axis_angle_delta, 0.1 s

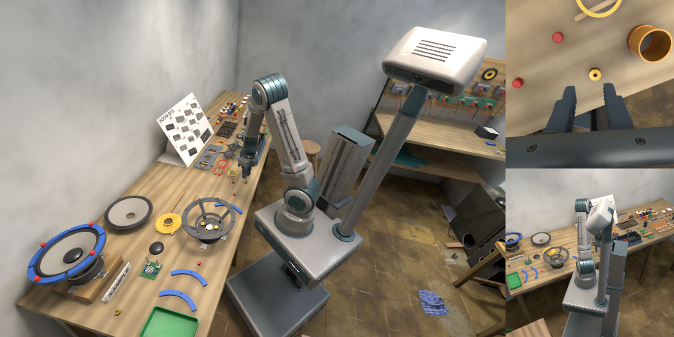R 33 -371 68, 0 0 -100, -93 -36 0, 30. Base. Camera 630 359 848, -52 -60 -62, -80 59 10

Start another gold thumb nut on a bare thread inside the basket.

position: -0.8 -0.5 -1.1; rotation: -0.39 0.29 0.87 1.0
base: 0.0 0.0 0.0
